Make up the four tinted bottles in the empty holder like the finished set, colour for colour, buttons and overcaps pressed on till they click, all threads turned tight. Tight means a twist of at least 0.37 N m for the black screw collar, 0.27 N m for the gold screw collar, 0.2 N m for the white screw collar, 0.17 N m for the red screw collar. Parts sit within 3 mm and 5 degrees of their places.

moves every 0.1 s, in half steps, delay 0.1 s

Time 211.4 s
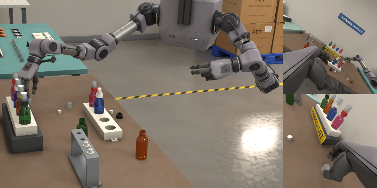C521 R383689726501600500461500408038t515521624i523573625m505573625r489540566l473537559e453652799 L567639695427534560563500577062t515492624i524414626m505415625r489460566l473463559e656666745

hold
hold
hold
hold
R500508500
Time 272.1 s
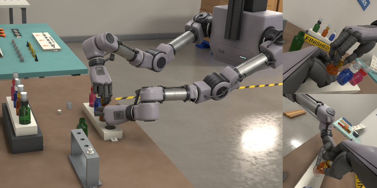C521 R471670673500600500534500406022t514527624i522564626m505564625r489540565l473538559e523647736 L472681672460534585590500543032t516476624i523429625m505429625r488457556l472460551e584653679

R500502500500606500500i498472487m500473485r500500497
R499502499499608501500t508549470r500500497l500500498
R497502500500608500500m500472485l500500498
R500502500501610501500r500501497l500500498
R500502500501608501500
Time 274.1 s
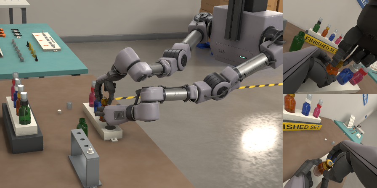C521 R471671673500600500427500569039t515519623i523574625m505573626r489540563l473538557e543637716 L472681671460534585590500543032t515476624i523429625m505429625r488457556l472460551e584653679

R499500499500468500500t500502500
R501500499499432499500t500501500l500500501
R503502503500412500500t500501500
R501502501500402500500
R500500500500394500500r500500501
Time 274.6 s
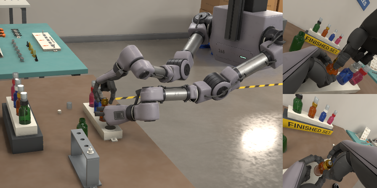C521 R471671673500600500405501532036t515521624i523572625m505572626r489540565l473538559e548651719 L472681672460534585590500543032t514476624i523429625m505429625r488457556l472460551e584653679

R499498501501392501500
R499500501501392501500
R500500500500392500500
R500498500499392499500
R500498500499390499500
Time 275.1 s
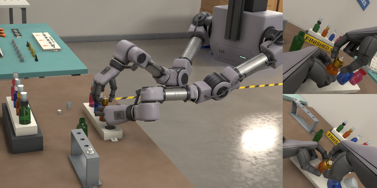C521 R471671673500600501422500437036t515521624i523572625m505572626r489540566l473538559e546662729 L472681672460534585590500543032t514476624i523429625m505429625r488457556l472460551e584653679

R500498500499392499500
R500500500499392499500
R499500501500394497500t500503500i500498500m500496500
R500498503500398497500t500505500i500496500m500494500
R500496503500414497500m500494500
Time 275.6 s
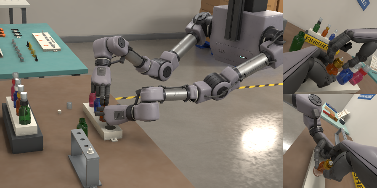C521 R471671672499600500514501401035t515522624i523572625m505572626r489540566l473538559e527653736 L472681672460534585590500543032t514476624i523429625m505429625r488457556l472460551e584653679

R500498503499450499500t500504500i500496500m500494499
Rt500504500i500496500m500494500
Rt500504500i500496500m500497500
R501500501501512499500t500499500i500496500m500501500 Lt508450473
R500502500503550500500t501514496i500494499m500493497r500500499
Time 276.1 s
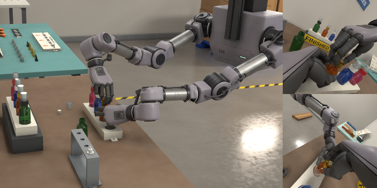C521 R472671673500600499552499415024t515526625i522566625m505564626r489540566l473538559e521640735 L472681672460534585590500543032t514476624i523429625m505429625r488457556l472460551e584653679

R500502500501584501500t504535486i499485495m500482492r500500497l500500498 L501502501
R503502500500602500500t507548474i498477490m500475487
R500502500500608500500t508550470i498474488m500473485r500500497l500500497
R499502499500606500500m500474485r500500497
R500502500500608500500r500500497l500500498
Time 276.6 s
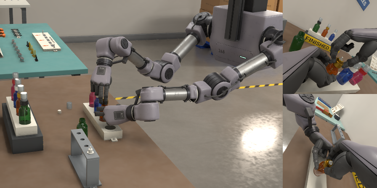C521 R471671673500600500480500402019t514529624i522565625m505563625r489540563l473538557e533659736 L472681672460534585590500543032t515476624i523429625m505429625r488457556l472460551e584653679

R500502500501610501500r500500497l500500498
R501502499501608501500r500501497l500500498
R501502499501610501500
R500502500501610501500r500501497l500501498
R500502500503608500500
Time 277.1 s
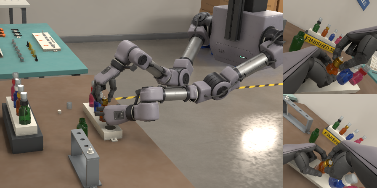C521 R471671673501600499406501466019t514530624i522565625m505563625r488541558l473538554e550661726 L472681672460534585591500543032t515476624i523429625m505429625r488457556l472460551e584653679

R500502500503606500500t506539481i498480492m500479489
R500502497503600500500t502514496i499493498m500492497r500500501l500499501
R500502497503594500500t500499500i500501500m500500501
R501500501503568500500m500501500
R502500504500530500500i500501500r500500501
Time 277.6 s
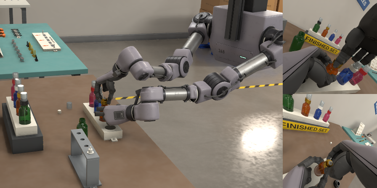C521 R471671672500600500419500558022t514527624i522565625m505564625r488542557l473538554e545642717 L472681671460534585590500543032t515476624i523429625m505429625r488457556l472460551e584653679

Rt501501499i500501500m500501499
Rt501499499i500503500m500502499
Rt501494500i501507500m500507500r500499502l500500502
Rt501493500i501508500m500508500r500499505l500500504
R500500500501478499500t501495500i500505500m500505500r500499505l500500504
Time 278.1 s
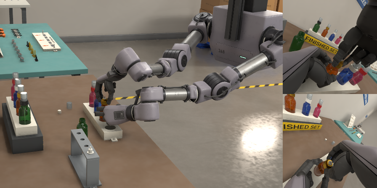C521 R471671673500600499427500568029t514524624i523570625m505568625r488541559l473537554e543638716 L472681672460534585590500543032t515476624i523429625m505429625r488457556l472460551e584653679

R500502500501442499500t501499500i500501500m500501500r500499505l500500503
R503504500500416500500i500498500l500500502
R503502500499406501500r500500502
R500500500500398500500
R499498501501396501500
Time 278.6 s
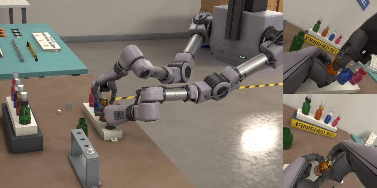C521 R471671673501600499402501519037t515520624i523573625m505572625r489540565l473537559e550654721 L472681672460534585590500543032t515476624i523429625m505429625r488457556l472460551e584653679

R500498503500394503500t500501500
R500500503500394500500
R500500500500398500500
R500500500500394500500
R500500500500394497500
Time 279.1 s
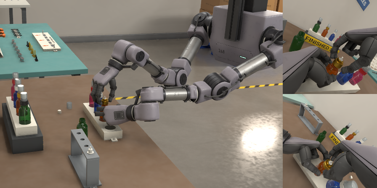C521 R471671673499600500430500429036t515521624i523572625m505572625r489540566l473537559e545663730 L472681672460534585590500543032t515476624i523429625m505429625r488457556l472460551e584653679

R500498500500394497500
R499498501500396497500
R500500503500396497500
R500498503500408497500
R501498501499448499500
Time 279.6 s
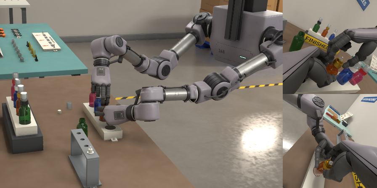C521 R471671673499600500521501402036t515521624i523572625m505572625r489540566l473537559e526651736 L472681672460534585590500543032t515476624i523429625m505429625r488457556l472460551e584653679

R501500501499482499500 Lt509450473i498530488
R503502503
hold
hold
R500500500t500499500
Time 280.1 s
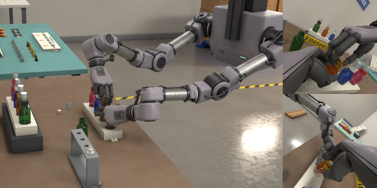C521 R471671673500600499544500410036t515521624i523572625m505572625r489540566l473537559e522644736 L472681672460534585590500543032t516476624i523429625m505430625r488457556l472460551e584653679

R499502499t500502500i500497500m500496500
Rt500503500i500496500m500495500
Ri500496500m500495500
Rt500503500i500496500m500495500
Rt500503500i500496500m500495500
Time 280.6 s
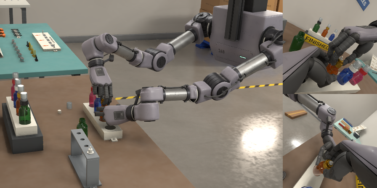C521 R471671673500600500543500410030t515523624i522569625m505568625r489540566l473537559e522644736 L472681672460534585590500543032t517476624i523429625m505430625r488457556l472460551e584653679

Ri500496500m500495500
R500500500500506500500t500503500i500496500m500495500 Lt506450473m500526488
R499500501500532500500t500508498i500496499m500496498
R501502501500560500500t503529490i499486495m500487493r500500498l500500498
R501502501501574499500t506546477i498477490m500478487r500500497
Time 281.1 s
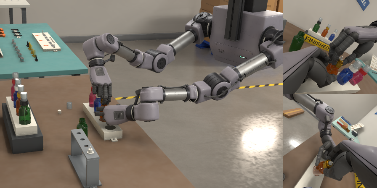C521 R471671672500600500534500406023t515525624i522565625m505563626r489540566l473537559e523647736 L472681672460534585590500543032t516476624i523429625m505430625r488457556l472460551e584653679

R500500500500578500500t507549472i498474488m500476486r500500497l500500497
R500500500500576500500t508549472i498473488m500475486r500500497
R500500500500576500500i498472488m500474486r500500497l500500498
R500500500501576501500r500500497l500500498
R501500499501576501500r500501497l500500498
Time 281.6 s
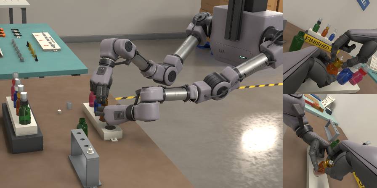C521 R471671673501600500464500407019t512529623i522564625m505562625r489540561l473537556e536661735 L472681672460534585590500543032t516476624i523429625m505429625r488457556l472460551e584653679

R501500499500574500500
R500500500500568500500t511549471r500501497l500501498
R499500499501542501500
R500500497501516501500
R500500500t512547473i498474488m500476486r500501499l500501498
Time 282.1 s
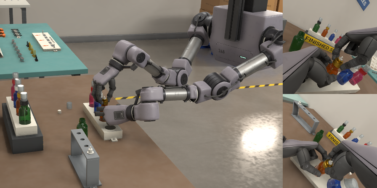C521 R471671673500600499417500445019t512529623i522563625m505562625r488541557l473538553e547662728 L472681672460534585590500543032t516476624i523429625m505429625r488457556l472460551e584653679

hold
R500500500501502499500t512549470i498473487m500474485r500501499l500501499
R499500499500522500500l500501500
R500500497500544500500l500501500
R501500499500554500500
